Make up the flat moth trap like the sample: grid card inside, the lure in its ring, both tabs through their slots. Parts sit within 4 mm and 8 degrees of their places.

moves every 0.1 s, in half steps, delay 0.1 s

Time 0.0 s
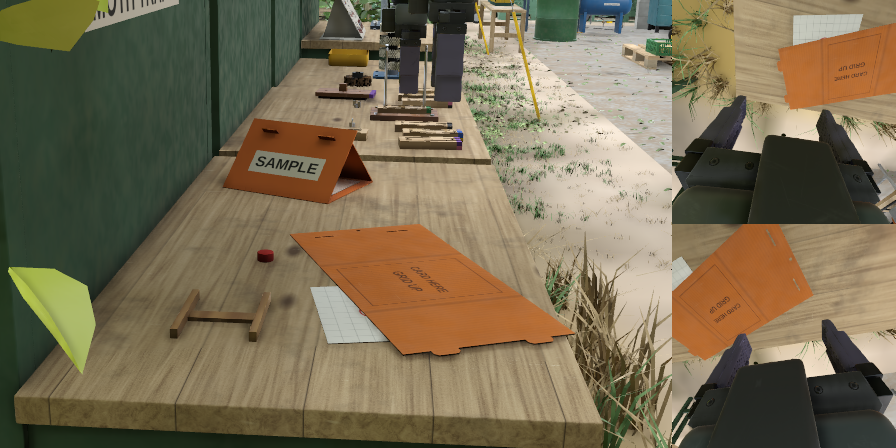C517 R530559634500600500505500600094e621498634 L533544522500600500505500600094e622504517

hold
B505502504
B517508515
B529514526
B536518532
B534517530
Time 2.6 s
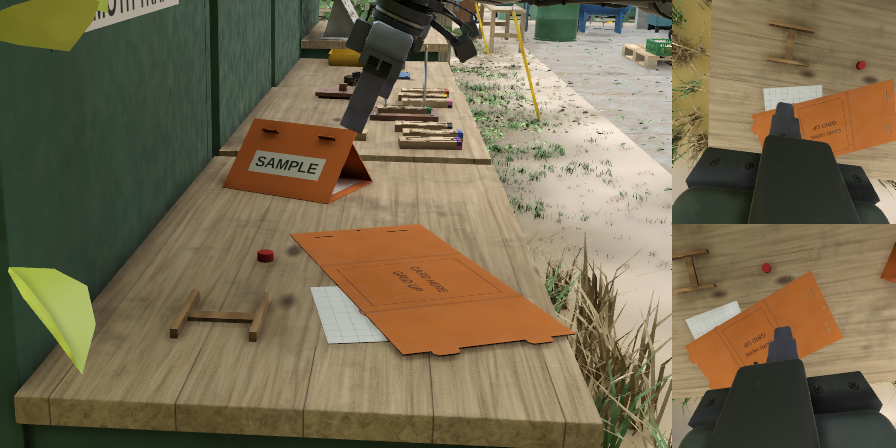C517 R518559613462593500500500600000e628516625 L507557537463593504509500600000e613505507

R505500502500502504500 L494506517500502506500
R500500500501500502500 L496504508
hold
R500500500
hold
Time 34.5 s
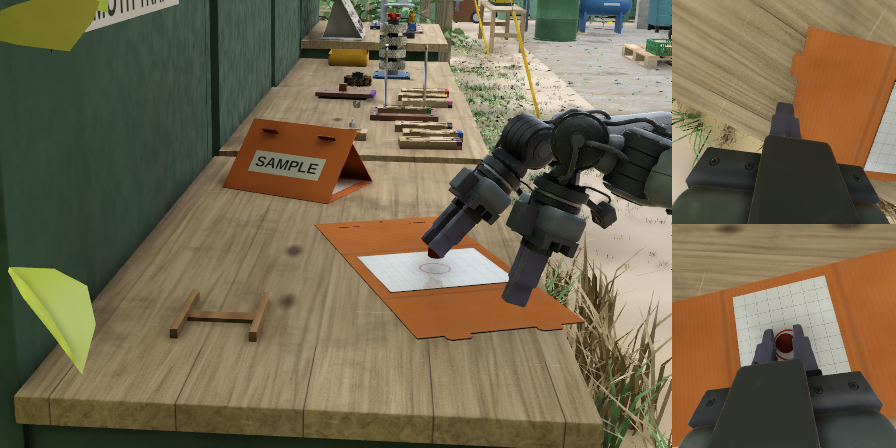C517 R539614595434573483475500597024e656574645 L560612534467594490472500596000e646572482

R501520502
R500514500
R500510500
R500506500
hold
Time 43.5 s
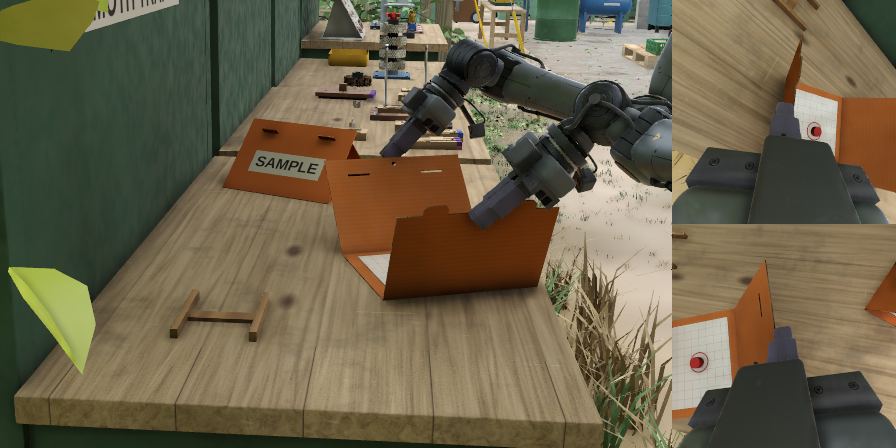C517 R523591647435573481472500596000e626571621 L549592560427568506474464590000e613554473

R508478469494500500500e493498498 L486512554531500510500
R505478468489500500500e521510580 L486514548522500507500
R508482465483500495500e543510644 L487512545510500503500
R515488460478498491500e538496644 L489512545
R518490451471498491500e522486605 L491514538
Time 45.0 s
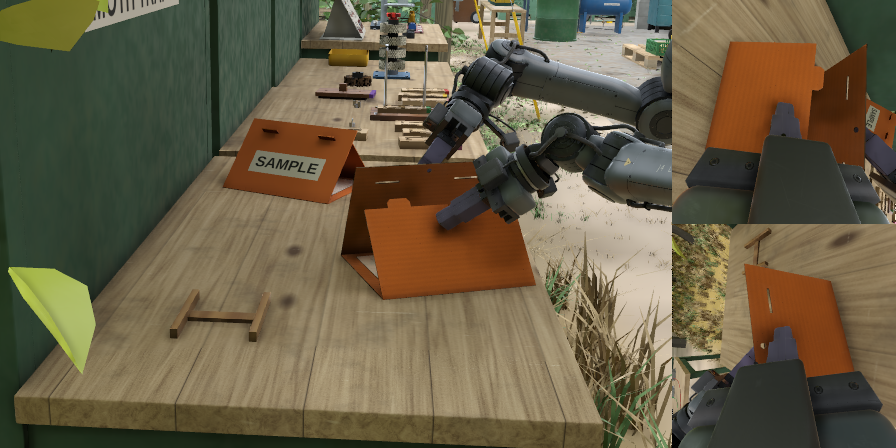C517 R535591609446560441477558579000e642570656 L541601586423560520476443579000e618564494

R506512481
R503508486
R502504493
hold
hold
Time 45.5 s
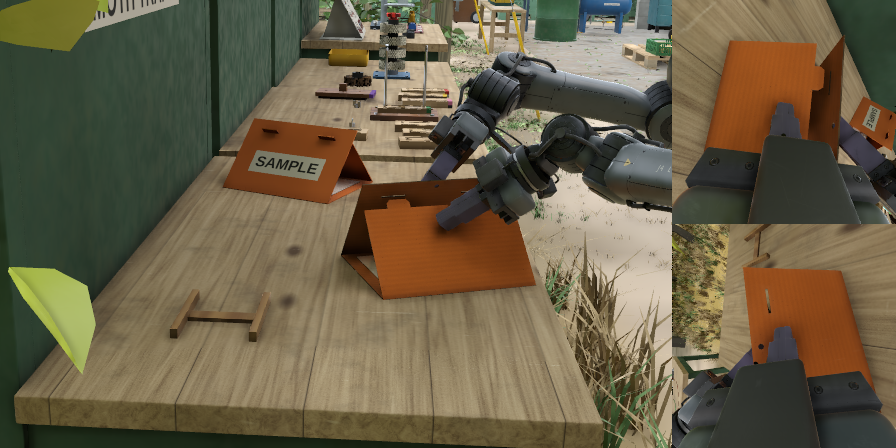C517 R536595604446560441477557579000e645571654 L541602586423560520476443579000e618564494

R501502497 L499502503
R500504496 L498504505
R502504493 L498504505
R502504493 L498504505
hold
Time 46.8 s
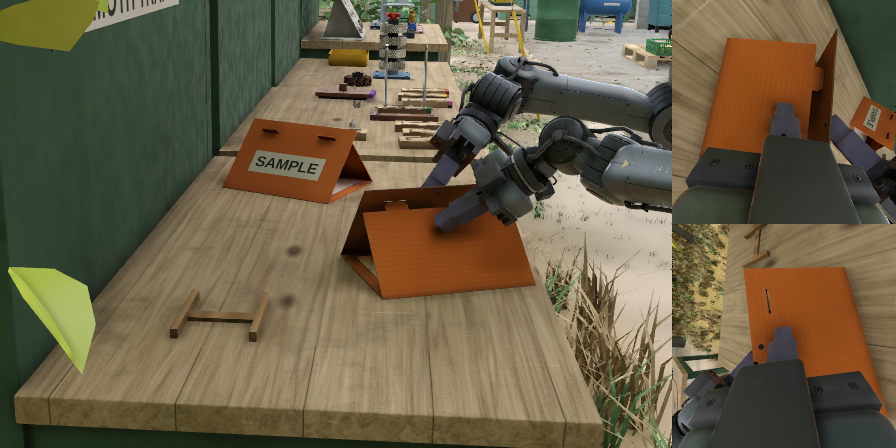C517 R537596602446560441477557579000e646572652 L541603587423560520476443579000e618564495

hold
L500502500
R501502497 L501502502
L499502503
R501502497
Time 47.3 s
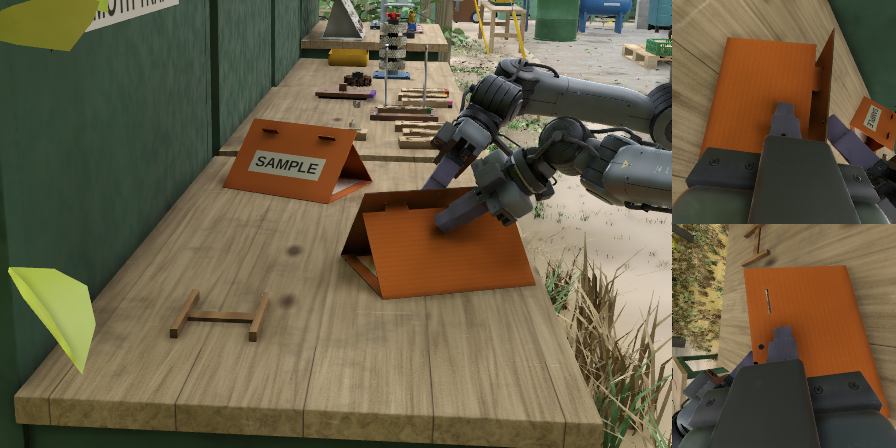C517 R537597601446560441477557579000e646572652 L541603587423560520476443579000e618564495

R500504496
R502506493 L500500500
R502506493
R502506495
R502504495
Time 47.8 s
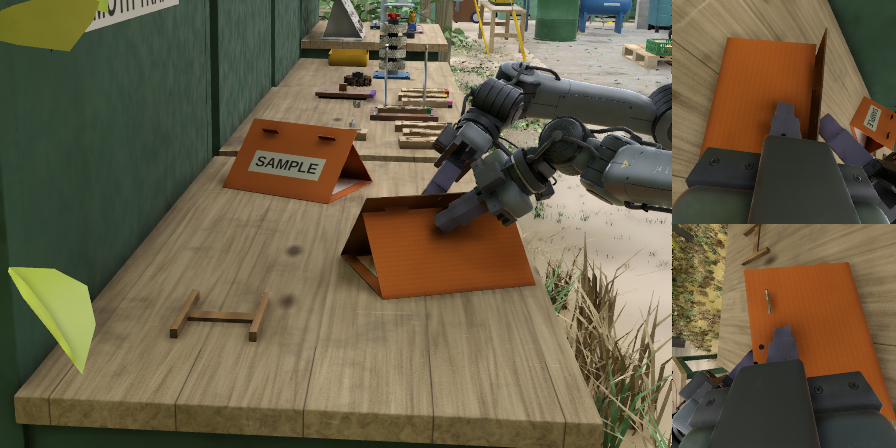C517 R537598600446560441477557579000e646572651 L541603587423560520476443579000e618564496

R502504495
R500504496
R500504496
L500500500
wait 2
R497486514500498500540 L505484485501502502540
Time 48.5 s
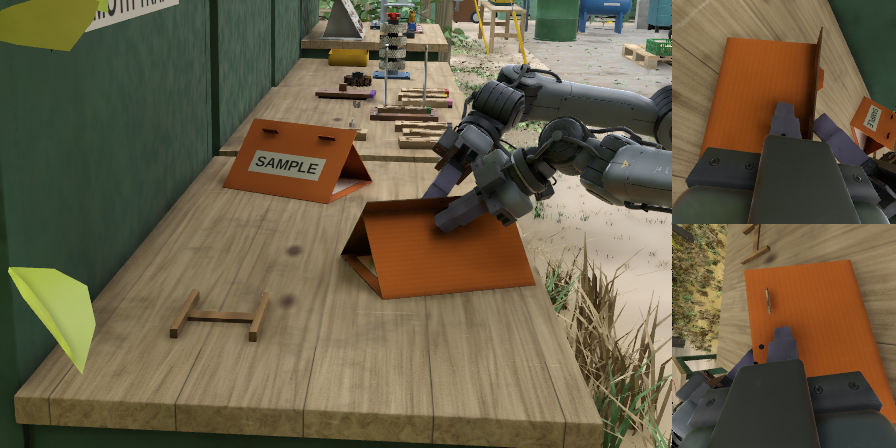C517 R538598599446560441477557579000e647572651 L541603587423560520476443579000e618564496

R490468531500498500540 L511466466501502502540
R483450547500500500540 L512452453500500500540
R482442554500500500540 L514442446500498500540
R482442554500500500540e470470556 L517444447500500500540
R484450549500500500540e476460573 L516452451500500500540
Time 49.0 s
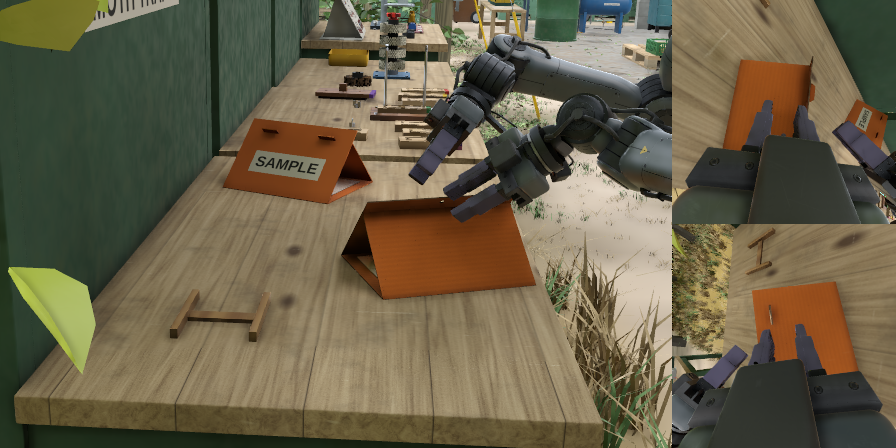C517 R535589609447560440477557578030e642569658 L544593578422560521477443579030e618562485

R489462538500500500540e484462566 L512462464500500500540
R493472526500500500535e489474538 L508472476500500500535
R497486514 L503486486
L500496494
hold
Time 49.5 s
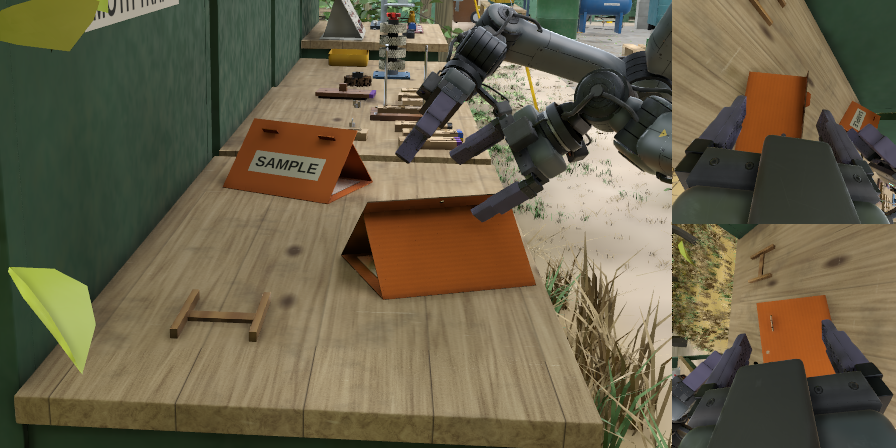C517 R532579618447560440477557579094e637561671 L547583569423560521477443579094e619560476

hold
hold
hold
hold
hold
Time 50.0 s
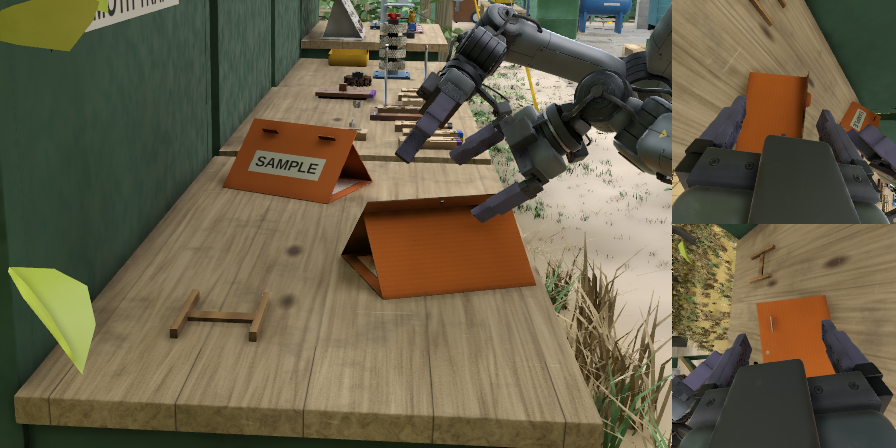C517 R532579618446560440477557579094e637561671 L547583569423560521477443579094e619560476

hold
hold
hold
hold
hold
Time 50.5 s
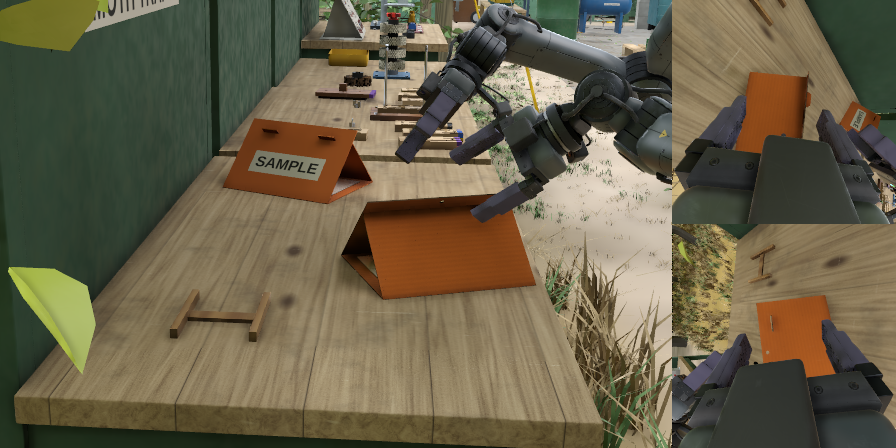C517 R532579618446560440477557579094e637561671 L547583569423560521477443579094e619560476

done
